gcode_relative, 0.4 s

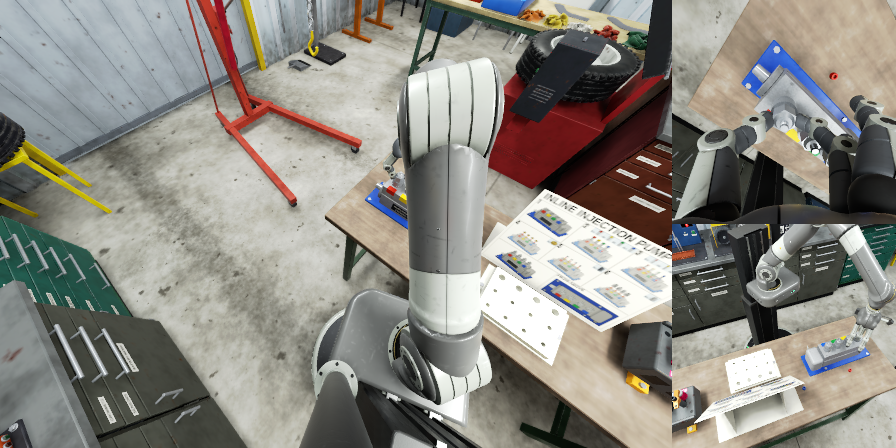R 617 155 182, 0 0 -100, 33 -94 0, 24, tips 0 -24 175, 30 94 176, 0 23 177, -30 94 176. Base. Camera 2 180 820, 46 17 -87, 35 -94 0

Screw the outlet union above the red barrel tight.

G91 G1 X0.0 Y0.0 Z0.0 A0.0 B0.1 C-4.5 S14.1
M100 (thumb) 0.0 -27.4 11.5
M100 (middle) 0.0 41.0 20.7
